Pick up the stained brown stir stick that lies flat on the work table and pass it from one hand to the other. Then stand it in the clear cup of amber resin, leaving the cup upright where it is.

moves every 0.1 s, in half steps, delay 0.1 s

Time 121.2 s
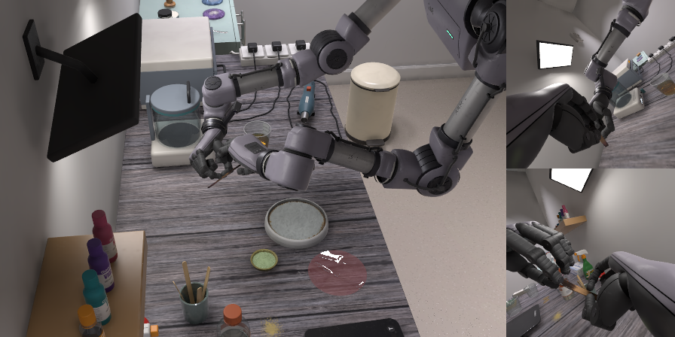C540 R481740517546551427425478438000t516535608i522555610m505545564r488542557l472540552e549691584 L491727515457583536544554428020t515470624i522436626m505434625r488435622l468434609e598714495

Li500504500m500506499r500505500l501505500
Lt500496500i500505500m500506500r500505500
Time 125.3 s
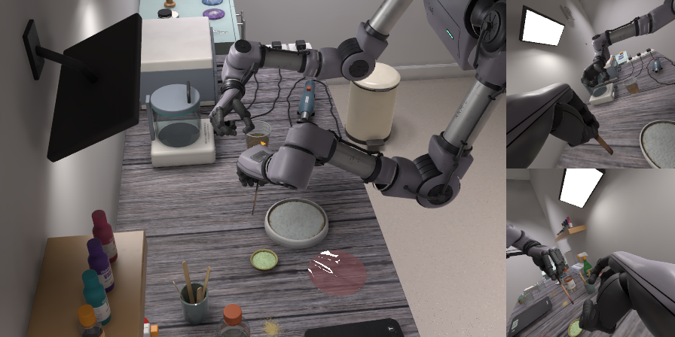C540 R493729549545551427424478438016t516525608i523567610m505543574r489540566l473538559e570708604 L506728504495595530556528422000t513461624i520453625m505448625r489453622l472451609e594713484

R536488545 L520502481497504478500t502495499
R526490531 L514502488496502484500m500502499
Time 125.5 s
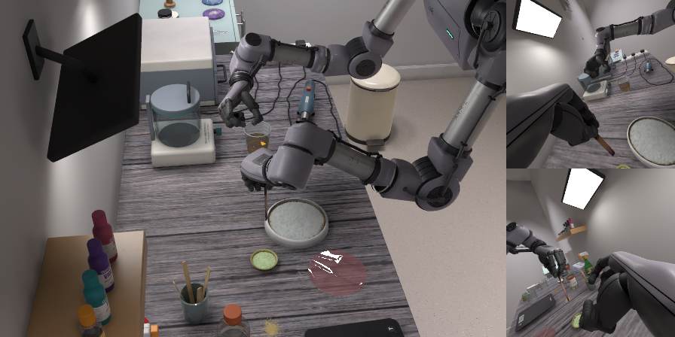C540 R498728555545551427424478438016t516525608i523567610m505543574r489540566l473538559e575710610 L509728501505596528557520421000t513460624i520452625m505448626r489453622l472451609e593712481

R514494515 L509500494
R505498505498498500500 L503500497
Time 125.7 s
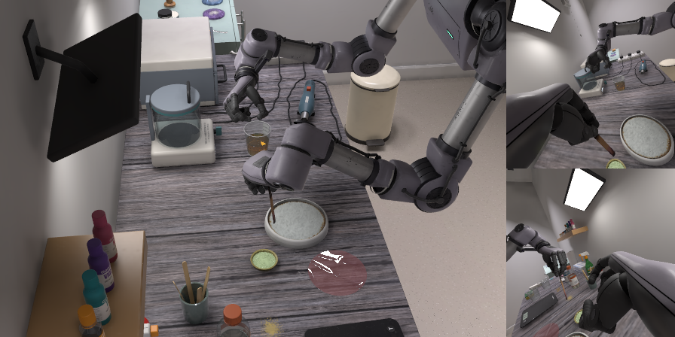C540 R501727558545551427424478438016t516525608i523567610m505543574r489540566l473538559e578711614 L511729499511596527558516420000t513460624i521452625m505448626r489453622l472451609e592711480

hold
hold
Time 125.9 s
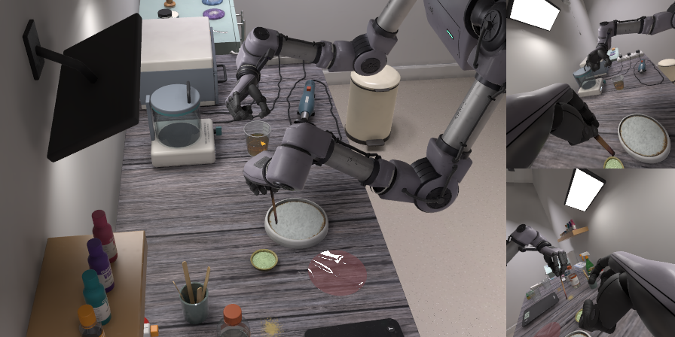C540 R502726559546550427425478438016t516525608i523567610m505543574r489540566l473538559e578711615 L512729499512596527558515420000t513460624i521452625m505448626r489453622l472451609e592711480

B500499499
B500493495
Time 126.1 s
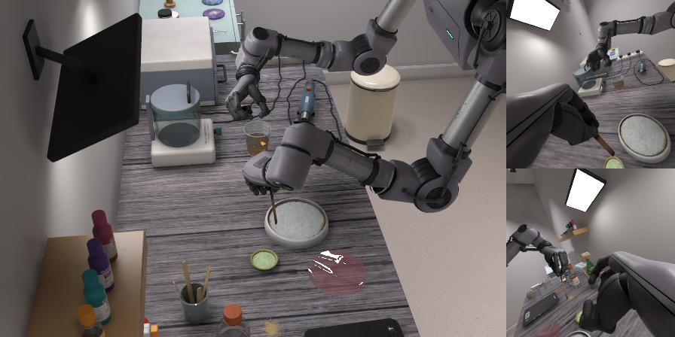C540 R502726559546550427425478438016t516525608i523567610m505543574r489540566l473538559e578711615 L511729499512596527558515420000t513460624i521452625m505448626r489453622l472451609e592711480

B500482486
B500468474
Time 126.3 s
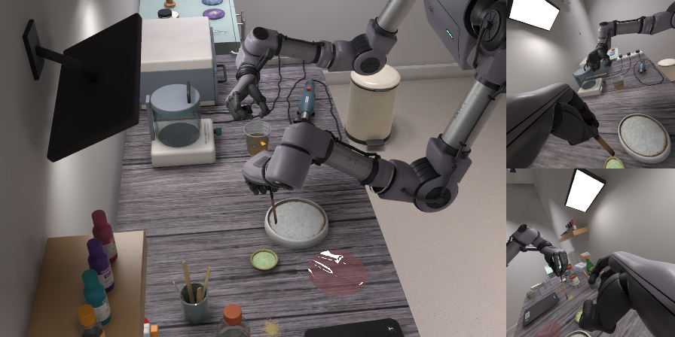C540 R502726560545550426425477438016t516525608i523567610m505543574r489540566l473538559e578711616 L511729500512596527557515420000t513460624i521452625m505448626r489453622l472451609e592711481

B500455464
B499445456
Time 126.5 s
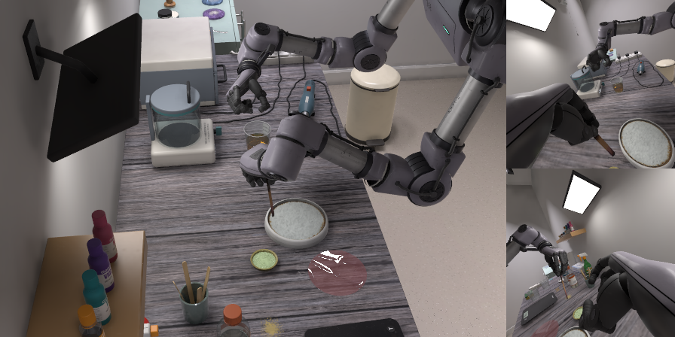C540 R502726569543550425423477441016t516525608i523567610m505543574r489540566l473538559e580711623 L509729509513596526555515418000t513460624i521452625m505448626r489453622l472451609e589711488

B499439451
B498436448
